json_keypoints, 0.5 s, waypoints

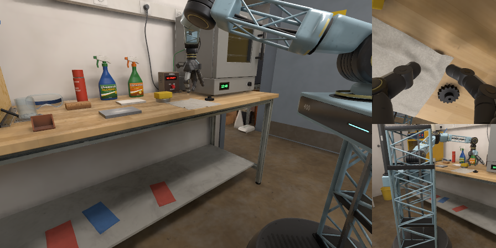R 592 -607 923, 0 -3 -100, -34 -94 3, 41, tips 0 -34 175, 30 123 158, 0 30 177, -30 125 157. Camera 494 541 1053, 11 -95 -30, -99 -11 0
{"arm": {"points": [591.9, -603.2, 1043.0, 602.7, -578.4, 922.2, 582.0, -635.8, 924.0], "thumb": [0.0, -34.3, 175.3], "index": [30.3, 122.8, 158.0], "middle": [0.0, 30.0, 177.2], "ring": [-30.3, 124.9, 156.8]}}

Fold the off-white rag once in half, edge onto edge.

{"arm": {"points": [604.8, -577.8, 1048.2, 604.6, -550.9, 928.3, 617.3, -601.4, 928.3], "thumb": [0.0, -28.2, 175.1], "index": [30.3, 124.6, 157.1], "middle": [0.0, 24.8, 177.2], "ring": [-30.3, 125.2, 157.2]}}
